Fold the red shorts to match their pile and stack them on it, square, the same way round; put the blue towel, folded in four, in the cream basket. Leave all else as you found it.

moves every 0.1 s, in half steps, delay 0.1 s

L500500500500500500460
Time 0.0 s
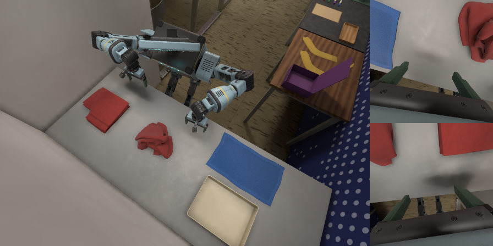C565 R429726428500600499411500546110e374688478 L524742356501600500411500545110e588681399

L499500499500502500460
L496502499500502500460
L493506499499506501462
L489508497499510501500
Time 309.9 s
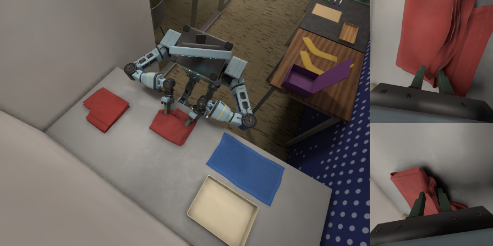C565 R474776399489580442542557570031e412742465 L513776375456581461543557570031e607739365

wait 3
R501500501
R501496504 L503494503
R503490508 L507488507
R503478517 L514478511
R505468527e494478500 L520470517
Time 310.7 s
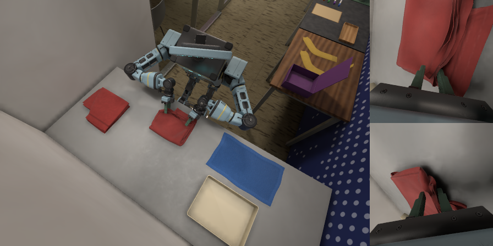C565 R474775400489580442542557570031e412742465 L514775376456581461543557570031e607739364

R503462528e494472500 L521462518
R503460523504502499500 L519460515503500497500
R500464514514502494500 L510464510511498491500
R497468509521500490513 L504468504520498486513
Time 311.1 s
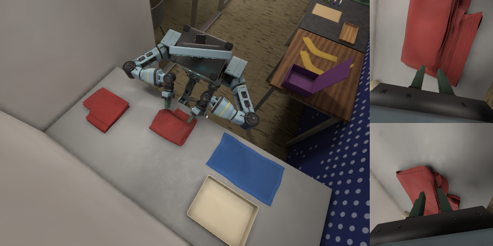C565 R475767405489581442543556571031e411737465 L518767379456581462543556571031e609735364

R496470504524498487500 L501470504524500484500
R496470504524498487516 L501470504524500484510
R496472501524500487500 L500472500522498486500
R496474499525500488504 L500474497522498486503
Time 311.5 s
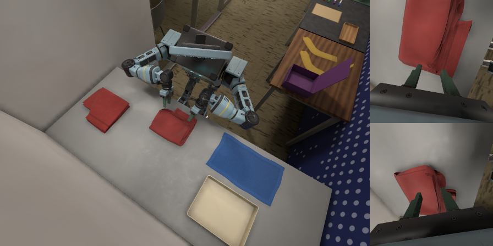C565 R475760407497590456547540579047e411732464 L519760380466591475547540579047e605729363

R496476493525500488500 L497476494524498484500
R493476487524500487504 L494478492524500484504
R490480485524500487500 L491480486522500486500e477480497
R486482480524498487503 L490482482522500486504e477482497
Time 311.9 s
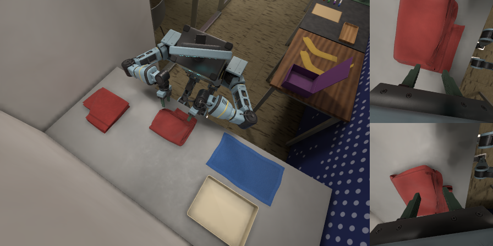C565 R474755405506596474549520585055e412729462 L518755379476597491550520584054e601726362

R484486473522498488500 L487484476521498484500e466490498
R483488466522500488503e514476480 L484488470521498484503e463492498
R480490461522500488500e515464479 L480490466521500487500e465482499
R480492458521500490500e517466477 L480492466518500487500e467476502
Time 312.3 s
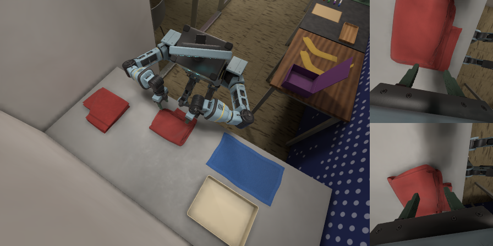C565 R470752400515598491550500587061e414726458 L515752374487599507550500586061e594723362

R481496462515500493500e521480476 L481494468515498490500e469478500
R484498468511500494503e518490479 L484498470511498491500e473482502
R490500476508500497500e514492483 L490500479508500494500e480488503
R493500485506500497500e508488491 L493500487504500496503
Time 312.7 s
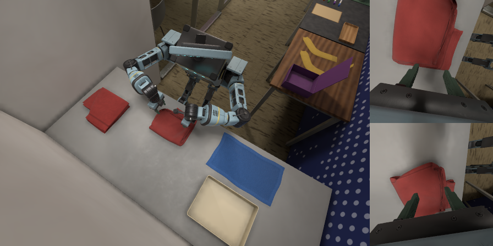C565 R466750392522598504549486586064e419721453 L512750367495598520549485586061e587718362

hold
L499500499
hold
hold
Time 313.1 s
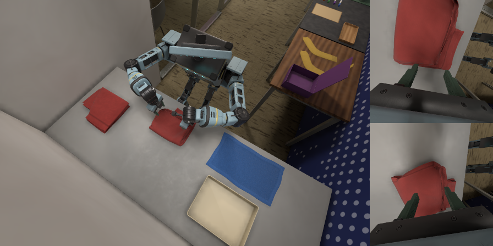C565 R466750390523597506549483586064e420719452 L511750365497598522549483586064e585717362

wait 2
B505500500
B517499499
B532498498
B545498496
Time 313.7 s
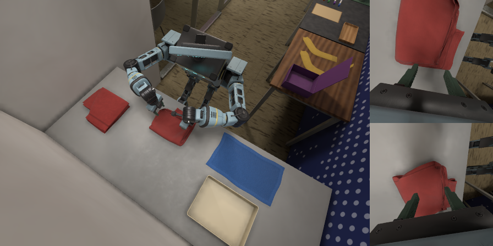C565 R465750389523597506549483586064e418719450 L510750364497598521549483586064e584717360

B552498496
B551498496
R500500500 B543498497
B528499498
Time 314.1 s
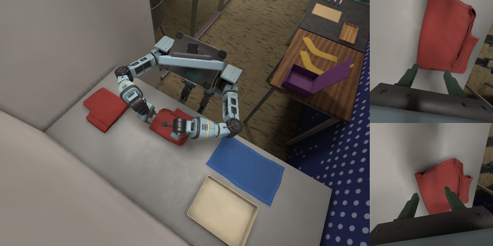C565 R452751371523597506550483585064e407720434 L496751346497598522550483585064e571717342

B511499499
hold
hold
hold
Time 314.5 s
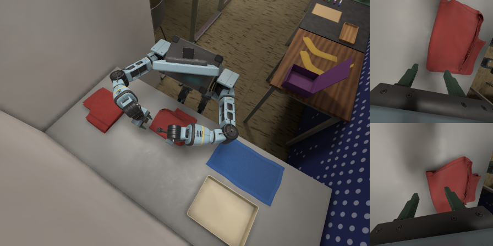C565 R447750365523597506550483585064e402720428 L492750340497598522550483585064e566717335

hold
hold
hold
hold
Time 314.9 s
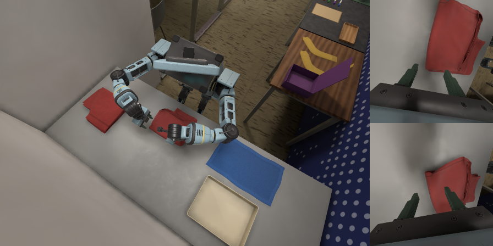C565 R447751366523597506550483585064e402720429 L492750340497598522550483585064e567717336

hold
R503504500500500500504 L501504501500500500504
R504510501501500499500 L504510501501500499500
R509520503503500497500 L507520501504500499500
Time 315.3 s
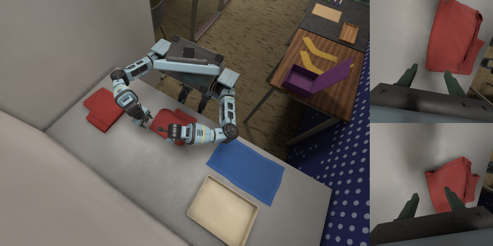C565 R447751366523597506550483585069e402720429 L492751340497598521550483585068e567718336

R511528503506500497500 L509530503504500499500
R514536503506498497500 L510536504506498497500
R514540503506498497500 L511540506507498496500
R513542504506500497500 L511542506507500496500
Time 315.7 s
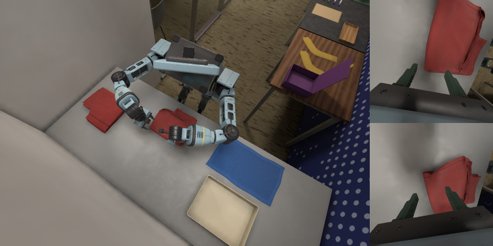C565 R450756366525596509549479584068e403723428 L494756341498597525549479585068e569721335

R511542503507500496500 L510544504506500497500
R510544504506498494500 L507544504506498497500
R507542504504498496500 L504544504506498497500
R503544506 L501542504e503514500
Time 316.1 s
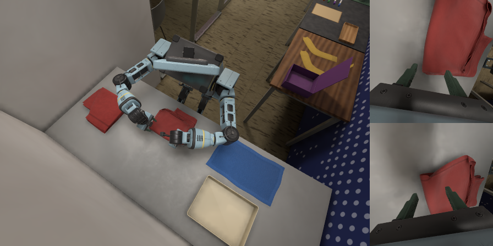C565 R452766367528595514548474584068e404729427 L496766342501596529548474584068e570727335

R501542504 L501542504
R503540503 L503538503
R501534501 L501534501
R501524501 L501526501
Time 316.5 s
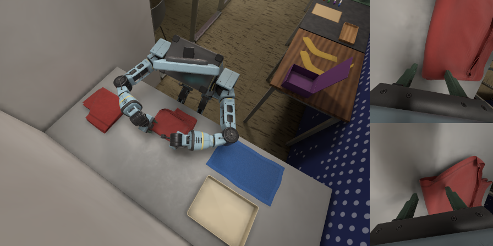C565 R453775368528595515547473584068e404733428 L496774343501595530548473584068e571730335

R500514500 L500516500
hold
hold
hold
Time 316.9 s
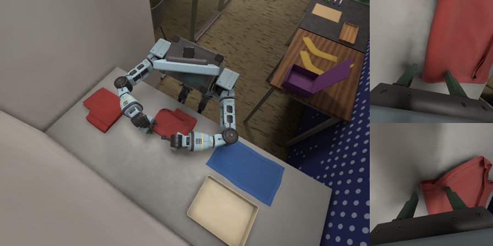C565 R453778368528595515547473584068e404735428 L497778343501595530548473584068e572732336

hold
L499502501
R501504501 L499504501
R501506501 L500506503
R501506501
R501504501 L501504501
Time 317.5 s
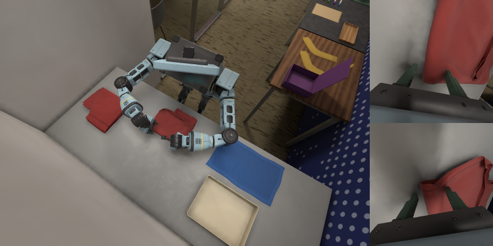C565 R453779368528595515547473584068e404736428 L496779343501595530548473584068e571733336

R501506501 L501506501
L501506501
L499506501
R503506503501500499493 L499504501500500500493
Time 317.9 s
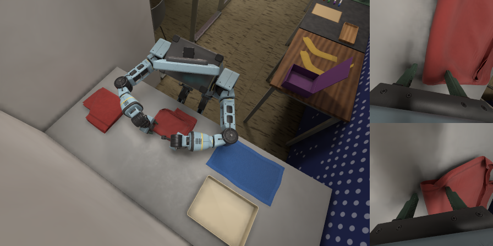C565 R453779368528595514548473584068e403736428 L497780344501595530548473584068e572733336

R504506504 L501502504
R504504507 L504500504500500500494
R506504508 L503498506
R506502508 L503498506500500500493
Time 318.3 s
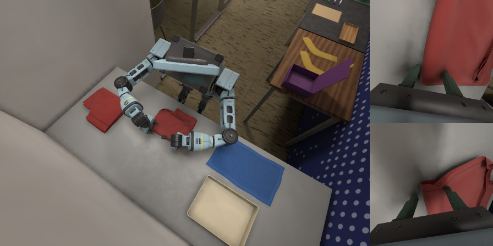C565 R453779368528595514548474584069e403736429 L497780344501595530548473584055e572734336

R506502508 L503498506
R504500507501500499493 L504500504500500500493
R504500507 L503502506
R503498506500500500493 L504504507500500500493
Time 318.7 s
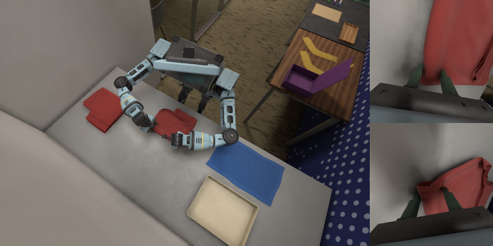C565 R454780370529595515547472584054e403736429 L498780346501595530548473584041e573734336

R504500504 L504504507
R506502506500500500493 L504504507500500500493
R504504507 L503502506
R504506507500500500493 L503502506500500500493
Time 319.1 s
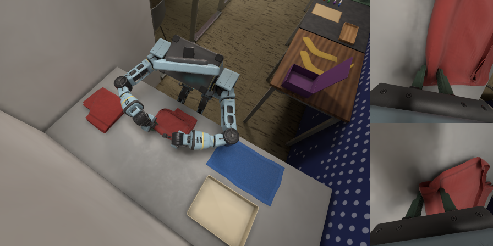C565 R455780371529595515547472584040e402737430 L498781347501595530548473584028e574734336

R504506507 L503502508
R504504507500500500493 L504502507500500500493
R504502507 L503502506
R504502507500500500493 L504502507501500499494
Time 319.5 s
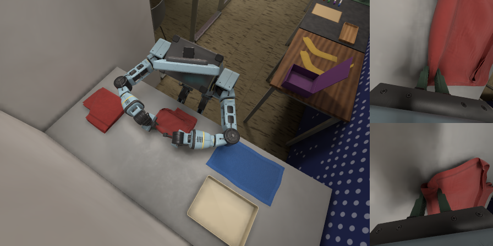C565 R456780373529595515547473584027e402737430 L499781348501595530548473584015e574734336

R506502508 L506502511
R506502508501500501493 L504502510500500500496
R503502506
R501504504500500500493 L501502501500500500496
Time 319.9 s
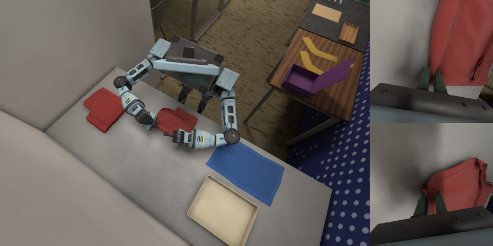C565 R457780374528595515548473584017e402737431 L500781350501595530548473584011e575734336

L501504501
R500506500
R500506500503500500494
hold
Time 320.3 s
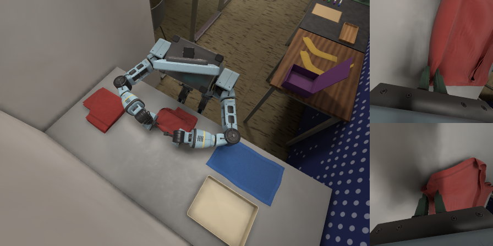C565 R457780374529595514548473584014e401737431 L500781350501595530548473584010e575734336

R500506500500500500500
hold
R500506500500500500495
hold
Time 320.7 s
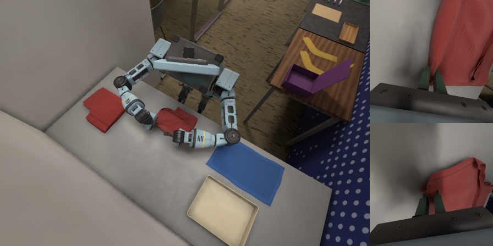C565 R457780374529595515548472583013e401737431 L500781350501595530548473584010e575734336

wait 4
R500500503497500503500 L501496501499500501500
R501490504496500504500 L503486503496500501500
R503476506493500504500 L504472504493500504500
R503462506489500506492 L504460507489500506500
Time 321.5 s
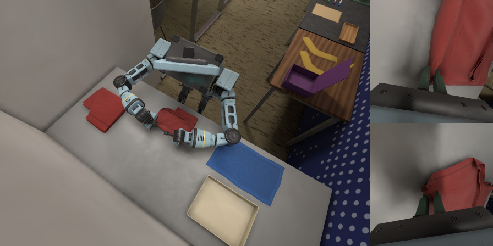C565 R457779375528595514548474584011e401737431 L500779351500596529548474584010e576734336

R504454507487500507500 L504452507489500506500
R504454510487500507497 L504452507489500506500
R503454508489500506500 L504454507489500506497
R503456506490500507500 L504454507489500506497
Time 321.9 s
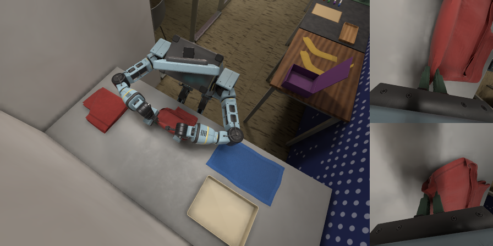C565 R458770377523597505549484586009e399732433 L501770352496598521549483586010e578729336

R503466506492500506497 L503464506492502506497
R503478503494500503500 L503476503496502504497e508482500
L501488501499500501497
R500496500 L500496500500500500497
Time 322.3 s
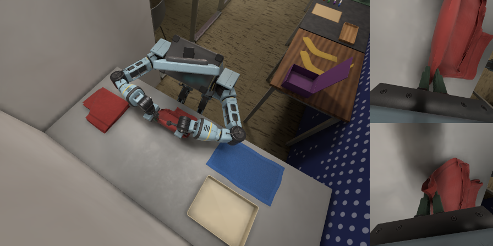C565 R459763378519598499550491586008e398728433 L502762353493599515550491586010e580725335

L500500500500500500497
R500500500499500501500 L500500500500500500497
L501500501500500500497
L500500500500500500497
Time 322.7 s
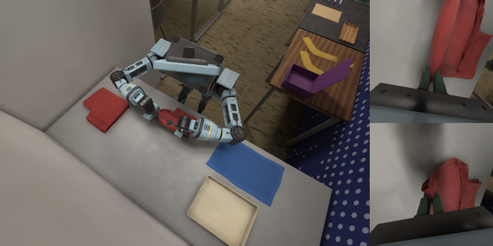C565 R459762378519598499550491586008e398727433 L502762353492599515550491586010e580724335

L500500500500500500497
L500500500500500500497
L500500500500500500497
R500498500 L500500500500500500497
R500494500 L501496501499500501497
R500490503499500501500 L501490501499500501497
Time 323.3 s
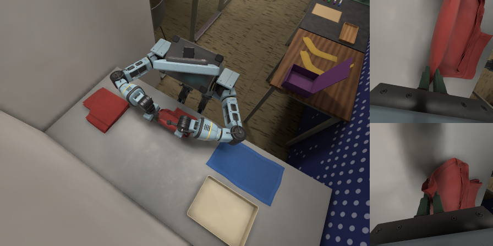C565 R459762378519598499550492586008e398727433 L502762353492599515550491586010e580724335

R501480504494500503500 L503480503496500501497
R501470504493500504500 L504470504493500504497
R501458504492500506500 L503458506490500507497
R501452504490498507500 L504452504490500507497
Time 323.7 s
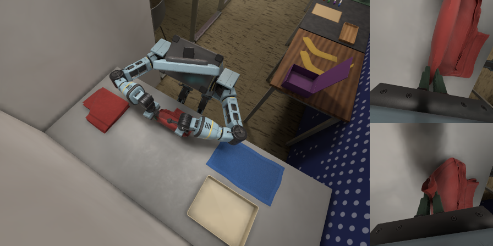C565 R459758378517598496550495587008e398725433 L502758354490599512550495587010e581722336

R501444504489500509500 L503446503489500509497
R500440503487500510497 L503442503487498510497
R500440500487500510500e506452500 L501440501487498510497
R499440499487500510500 L500440500487500510497
